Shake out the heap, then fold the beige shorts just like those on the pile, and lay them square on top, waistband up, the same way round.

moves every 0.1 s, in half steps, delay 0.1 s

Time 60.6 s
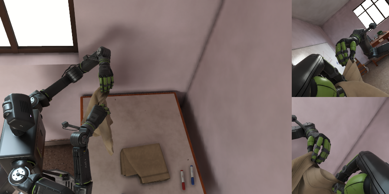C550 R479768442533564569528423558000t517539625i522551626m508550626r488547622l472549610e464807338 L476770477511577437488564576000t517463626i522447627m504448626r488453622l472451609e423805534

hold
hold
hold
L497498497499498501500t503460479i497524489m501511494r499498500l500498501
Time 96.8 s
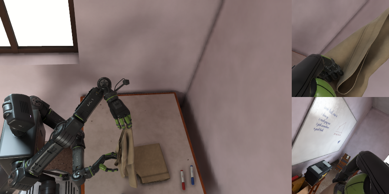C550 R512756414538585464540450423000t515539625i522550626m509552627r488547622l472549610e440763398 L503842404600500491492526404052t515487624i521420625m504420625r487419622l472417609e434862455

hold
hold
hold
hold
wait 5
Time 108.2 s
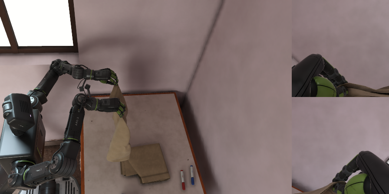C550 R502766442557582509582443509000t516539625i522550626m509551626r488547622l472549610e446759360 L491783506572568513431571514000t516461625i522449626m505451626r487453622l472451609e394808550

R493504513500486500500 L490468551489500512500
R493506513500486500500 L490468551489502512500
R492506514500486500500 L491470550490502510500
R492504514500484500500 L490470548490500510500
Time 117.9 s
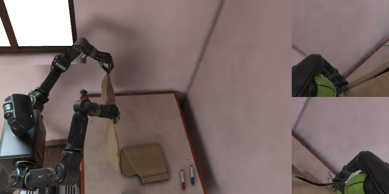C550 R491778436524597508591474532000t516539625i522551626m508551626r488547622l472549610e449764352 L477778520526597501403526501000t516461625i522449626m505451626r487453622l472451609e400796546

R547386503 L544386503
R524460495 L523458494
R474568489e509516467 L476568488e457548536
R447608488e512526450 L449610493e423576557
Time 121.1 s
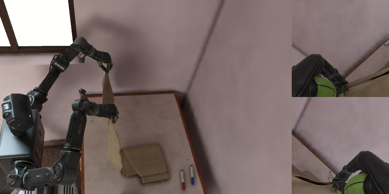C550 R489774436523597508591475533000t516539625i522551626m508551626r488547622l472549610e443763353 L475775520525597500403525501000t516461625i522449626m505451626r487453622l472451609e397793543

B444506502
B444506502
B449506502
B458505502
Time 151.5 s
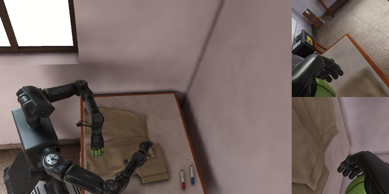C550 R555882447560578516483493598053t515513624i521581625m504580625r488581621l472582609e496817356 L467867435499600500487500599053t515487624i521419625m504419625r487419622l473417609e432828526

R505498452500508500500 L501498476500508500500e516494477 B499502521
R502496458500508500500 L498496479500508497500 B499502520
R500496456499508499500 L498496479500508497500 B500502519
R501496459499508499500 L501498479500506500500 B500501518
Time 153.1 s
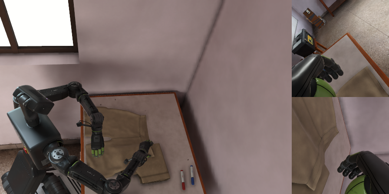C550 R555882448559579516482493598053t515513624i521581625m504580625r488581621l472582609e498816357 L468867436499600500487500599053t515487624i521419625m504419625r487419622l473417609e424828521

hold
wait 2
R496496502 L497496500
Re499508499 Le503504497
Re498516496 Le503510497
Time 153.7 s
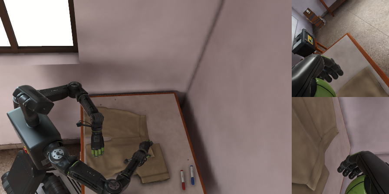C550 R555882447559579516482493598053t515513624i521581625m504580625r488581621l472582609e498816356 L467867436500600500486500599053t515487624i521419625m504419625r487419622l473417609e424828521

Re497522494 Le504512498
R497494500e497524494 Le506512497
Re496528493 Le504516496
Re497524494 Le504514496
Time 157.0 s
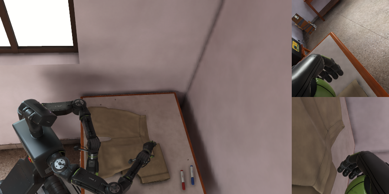C550 R563896454560579515484493598053t515513624i521581625m504580625r488581621l472582609e500840362 L462903412500600500498500600053t515487624i521419625m504419625r487419622l473417609e432853505

R496520499 L497528500e496530496
R496520499 L497526500e496528496
R496520502 L497520500e496528493
R496518502 L497516500e496524493
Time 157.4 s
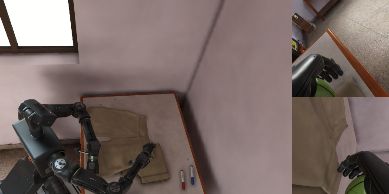C550 R563901453560579515484493598053t515513624i521581625m504580625r488581621l472582609e501842363 L462909412500600500498500600053t515487624i521419625m504419625r487419622l473417609e431861504

R496510502 Le498516493
hold
L497498500
hold
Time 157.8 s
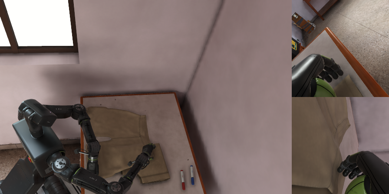C550 R563904454560579515484493598053t515513624i521581625m504580625r488581621l472582609e501842364 L462912412500600500498500600053t515487624i521419625m504419625r487419622l473417609e430864503

hold
hold
L497498503
R494496503
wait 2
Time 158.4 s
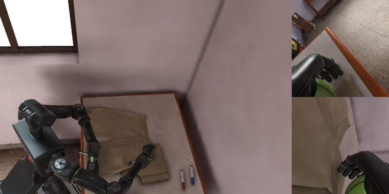C550 R563904454560579515484493598053t515513624i521581625m504580625r488581621l472582609e501842364 L462912412500600500498500600053t515487624i521419625m504419625r487419622l473417609e430864504

hold
R496498502
R496500502 L497500500
R496502502 L497502500
R494502500 L497504500
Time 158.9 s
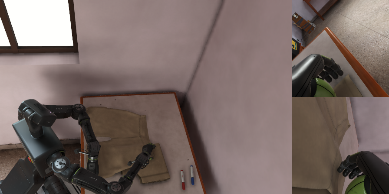C550 R563904454560579515484493598053t515513624i521581625m504580625r488581621l472582609e501842364 L462912412500600500498500600053t515487624i521419625m504419625r487419622l473417609e430864504

L497504500
R494502500 L497504500
hold
R496502502 L497502500
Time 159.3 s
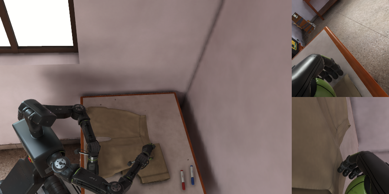C550 R563905454560578515484493598053t515513624i520580625m504580625r488581621l472582609e501843364 L462913412500600500498500600053t515487624i521419625m504419625r487419622l473417609e430865504

R497504500 L497504500
hold
Ri501500501 L499502501
L499504501
hold
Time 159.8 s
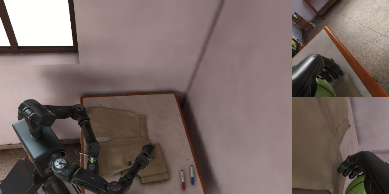C550 R563905454560578515484493598052t515513624i520580625m504580625r488581621l472582609e501843364 L462914412500600500498500600053t515487624i521419625m504419625r487419622l473417609e430865503

R497504500i502501500
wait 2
R497504500500500500500t500505500i501495500m500495500r500495500l500496500 L497502503500500500500t500495500i500505500m500505500r500505500l500504500
R497504503501498501500i500495500 L496502504503500500500
R496504504504498501500i500495500m500495500r500495500l500496500 L497502506504500501500t500495500i500505500m500505500r500505500l500505500
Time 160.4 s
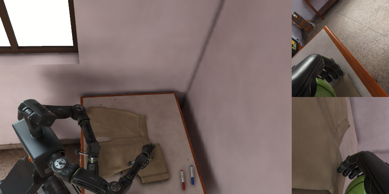C550 R563905454560578516484492598051t515513624i521579625m504579625r488580621l473581609e501843364 L462914412500600500498500600051t515486624i521420625m504420625r487420622l473418609e430865503

R497504503504500501500t501504500i500495500m500495500r500495500l500496500 L499502504506500500500t500496500i500505500m500505500r500505500l500505500
R497504503504500501500t501504500i500495500m500495500l500496500 L499502504t500496500i500505500m500505500r500505500l500505500
R496504504501500501500t502504500i500495500m500495500r500496500l500496500 L497502506t500496500i500505500m500505500r500505500l500505500
R496504504t502504500i500495500m500495500r500496500l500496500 L496502507t500496500i500505500m500505500r500505500l500505500
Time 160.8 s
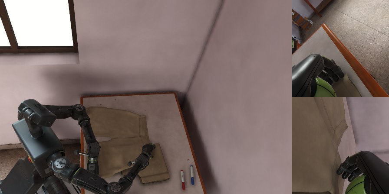C550 R563905455559578520483488598041t513517624i521574626m504572625r488573621l472576609e501844364 L462914413500600504497496600040t515482624i521426625m504427625r487427622l472425609e431864503

R496502504t502505500i501494500m500495500r500496500l500496500 L497502509t500495500i500506500m500505500r500505500l500505500
R496504504i501494500m500495500r500496500l500495500 L499502507t500495500i500506500m500505500r500505500l500505500
R496504504t502499500i500494500m500495500r500496500l500495500 L499502507t500495500i500506500m500505500r500505500l500505500
R496504504i500493499m500495500r500496500l500495500 L497504506t500495500i500506500m500505500r500505500l500505500
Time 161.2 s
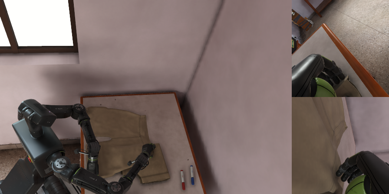C550 R562905456559578520483488598032t513521624i521570626m504566625r488568621l472571609e501844364 L462914414500600504497496600030t515477625i521431626m504433625r487433622l472431609e430864504

R496504504i500493499m500495500r500496500l500494500 L497504506t500495500i500506500m500505500r500505500l500505500
R497506503i501493499m500495500r500496500l500494500 L499502507t500494500i500507500m500505500r500505500l500505500
R497506503i501495500m500495500r500496500l500494500 L497502509t500494500i500507500m500505500r500505500l500505500
R497504503i500495500m500495500r500496500l500494500 L499502507t500494500i500507500m500505500r500505500l500506500
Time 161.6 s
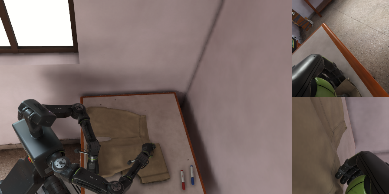C550 R562905458559578520483488598030t513518624i521564625m504560625r488563621l472564609e502844365 L462914415500600504497496600019t515472625i521438626m504439625r487439622l472437609e430864505

R496506502i500501500m500495500r500496500l500494500 L499504507t500494500i500507500m500505500r500506500l500506500
R496506502m500495500r500496500l501494500 L499502507t500493499i500508499m500506499r500506500l500506500
R496506504m500495500r500496500l501494500 Lt500493499i500509498m500507499r500506500l501506500
Ri501501500m500495500r500496500l500494500 L497504506t501493499i500508498m500506499r500506500l501506500
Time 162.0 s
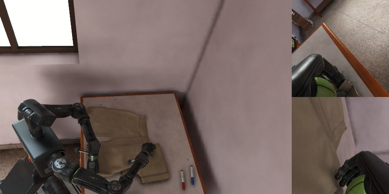C550 R562904458559578520483488598026t514518624i520563625m504554625r488559621l472556610e502844366 L462914417500600504497496600008t514467625i521445626m504444626r487446622l472445609e430864506

Rm500495500r500496500l500495500 Lt501498499m500506499r500505500
Rt502511499i500498500m500498499r500496500l500501500 L499502504m500506499
R494504503t503527494i500490497m500495497r500496500 Lt502490497i499506498m500503498
Rt505540487i499482494m501492495r500497500l500502500 Lt504474491i499512495m500505496
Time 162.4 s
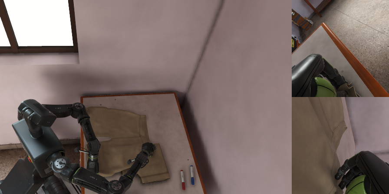C550 R562904459559578519484488598021t514519624i521562625m504548625r488554621l472550610e502844366 L462914417500600504497496600003t514468625i521450626m504449626r487452622l473450609e429864506

Rt504536485i499480492m501490495r500497500l500499500 Lt506461482i498519490m500508494
R497504497t503527488i500483493m501489495r500496500l500496500 L497502500t507459479i497521489m501511494
Rr500496500
Rt503527487i500482493 Lt507460479
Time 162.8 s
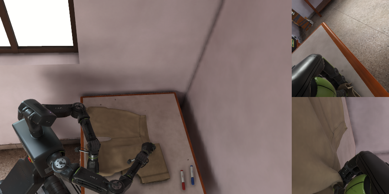C550 R562905459559578520483488598000t517538621i520555623m505547625r488550622l472551610e502844366 L462914417500600504497496600001t514465624i521450626m503448625r487453622l473451609e429864506

Rt502529486
R494510497i495483493
Ri498481492
Rt502530485
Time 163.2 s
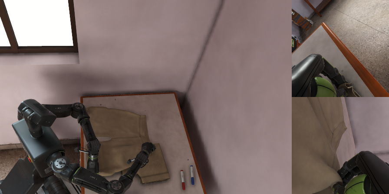C550 R562904459559578520483488598000t517538622i523554624m505547626r488547621l472549610e502844366 L462914417500600504497496600001t514464624i522450626m506447626r487453622l473451609e429864506

Rt501531484
Ri496481491
hold
R500506500 L499494501
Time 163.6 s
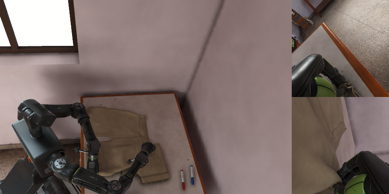C550 R562904459559578520483488598000t517538622i522553625m505546625r488547621l472549610e502844366 L462914417500600504497496600001t514464624i522450626m506447626r487453622l473451609e429864506

R499498501497500500500 L499474504500498500500
R497490503 L500454506500496500500
R496482504496500499500 L499446510500496500500
R494476506t501526488i497483492m500491495 L497446511500496500500
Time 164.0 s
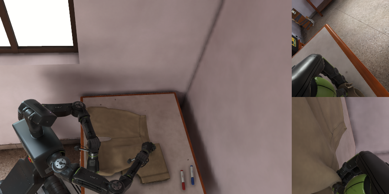C550 R562903459559579519483489598000t518538622i522553625m505546625r488547621l472549610e502843366 L462908418500600504495496600001t514464624i522449626m506447626r487453622l473451609e430862507

R492476509497500500500t500519493i497487495m500493497 L495446514500496500500
R492478511497500500500t499512496i497491496m499495497 L495448517500496500500e500466514
R492478514 L496450521500496500500e499454518
R492478514499500499500t500513495i499489496 L496450524500496500500e495442526
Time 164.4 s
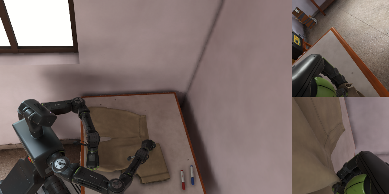C550 R561899461559579517483491598000t517538623i521554625m504546625r488547621l472549610e503841367 L462896421500600504492496600001t514464624i522449626m506447626r487453622l473451609e430855511

R493480516496500499500 L495452528500496500500e493438524
R493482519 L494452530500496500500e488440524
R492480520e505484515 L492454534499496501500e485440524
R491482521499500499500e505484518 L492454537499496501500e482450527
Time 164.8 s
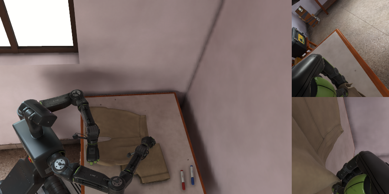C550 R560895465559579516483493598000t517538623i520553626m504546625r488547621l472549610e503839370 L461886428500600504489496599001t514464624i522449626m506447626r487453622l473451609e428842517

R491484524 L492458540500496500500e479460527
R491486524497500500500 L491460541500496500500e477470530
R492484526 L492460545500496500500
R491486527497500500500 L491462547500496500500
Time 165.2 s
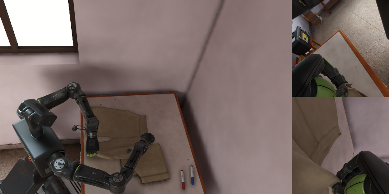C550 R559892470560579514483495598000t517538623i520553626m504546625r488547621l472549610e504836374 L460877437500600503486497599001t514464624i522449626m506447626r487453622l473451609e423832524

R489488529 L490466548500496500500
R491486530497500497500 L490468551500496500500
R491488530 L488468553500496500500
R489490531497500500500 L490470554500496500500
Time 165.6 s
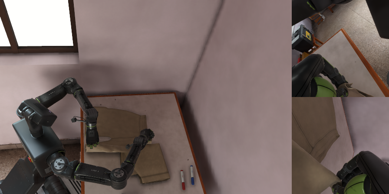C550 R557890476560579513483497599000t517538623i520553626m504546625r488547621l472549610e506834379 L458870448500600502483497599001t514464624i522449626m506447626r487453622l473451609e416830531

R489492531497500500500 L490474557501496501500e464488532
R491494533 L489478558500496500500
R491494533499500499500 L487480557500496500500
R489496534497500500500 L486482558500496500500
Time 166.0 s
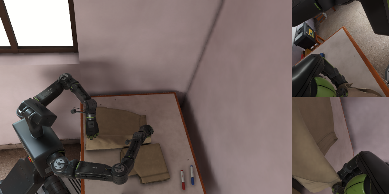C550 R556889483560579511483499599000t517538623i520553626m504546625r488547621l472549610e506833385 L456864460500600502480498598001t514464624i522449626m506447626r487453622l473451609e408829539

R489498534497500500500 L487486560501496501500
R491498536 L489488561500494500500
R489498537499500499500 L487490563
R491498530e499492535 L487494551500496500500
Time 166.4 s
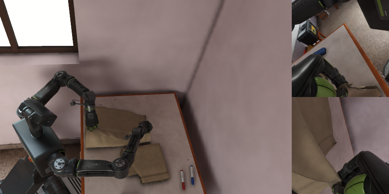C550 R555889491560579510483500599000t517538623i520553626m504546625r488547621l472549610e507833393 L454862474500600502476498597001t514464624i522449626m506447626r487453622l473451609e399830545

R493498516499500499500e499492521 L492496526
hold
L499498499
hold
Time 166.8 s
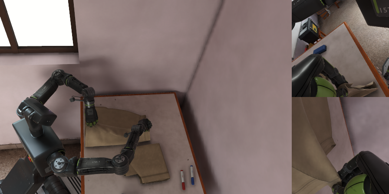C550 R554889494561579509483502599000t517538623i520553626m504546625r488547621l472549610e507832397 L453861479499600502475498597001t514464624i522449626m506447626r487453622l473451609e395831548

hold
hold
R497496500
hold
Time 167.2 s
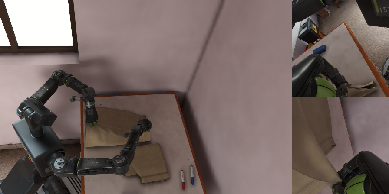C550 R554889494560579509483501599000t517538623i520553626m504546625r488547621l472549610e507832397 L453861479499600502475498597001t514464624i522449626m506447626r487453622l473451609e395831548

hold
hold
hold
hold
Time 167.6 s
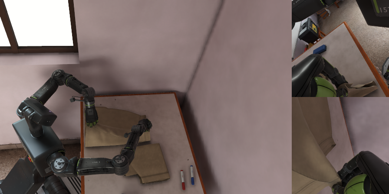C550 R554889494560579509483501599000t517538623i520553626m504546625r488547621l472549610e507832397 L453861479499600502475498597001t514464624i522449626m506447626r487453622l473451609e395831548

hold
hold
hold
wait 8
R495492517 L491496527501498499500
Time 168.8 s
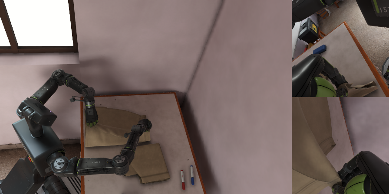C550 R554889494561579509483501599000t517538623i520553626m504546625r488547621l472549610e507832397 L453861479499600502475498597001t514464624i522449626m506447626r487453622l473451609e395831548

R494486533499500499500 L484496554501496499500e462506519
R491492538 L483500564499496499500e454508522
R489500537499502499500 L484504563499496499500
R492504534499502499500 L487506560500496500500
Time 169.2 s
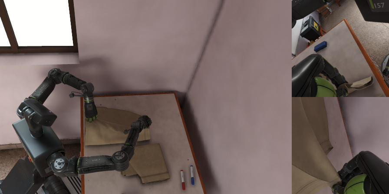C550 R553887501561579508483502599000t517538623i520553626m504546625r488547621l472549610e506832403 L451861490500600502472498596001t514464624i522449626m506447626r487453622l473451609e388832552

R494506533499500499500 L487510560501496501500
R492508531497500500500 L487512557500496500500
R491508533497500500500 L487516557500496500500
R491508533499500499500 L487518557500496500500
